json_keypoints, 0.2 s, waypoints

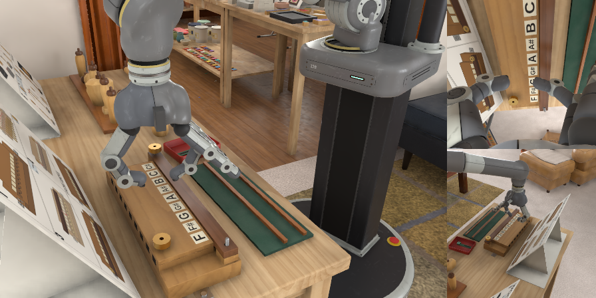R 756 52 105, -1 0 -100, -90 44 1, 38, tips 0 -32 158, 30 119 162, 0 29 160, -30 123 159. Camera 1087 528 476, -63 -62 -48, -71 71 1
{"arm": {"points": [756.6, 52.2, 225.5, 781.6, 39.5, 105.3, 729.7, 64.8, 105.7], "thumb": [0.0, -31.7, 157.7], "index": [30.3, 119.1, 162.0], "middle": [0.0, 29.3, 160.3], "ring": [-30.3, 123.0, 158.6]}}

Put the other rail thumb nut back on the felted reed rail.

{"arm": {"points": [786.3, 96.9, 225.4, 812.1, 84.3, 105.4, 760.4, 109.5, 105.4], "thumb": [0.0, -31.4, 157.8], "index": [30.3, 124.4, 156.6], "middle": [0.0, 29.3, 160.2], "ring": [-30.3, 124.9, 157.0]}}
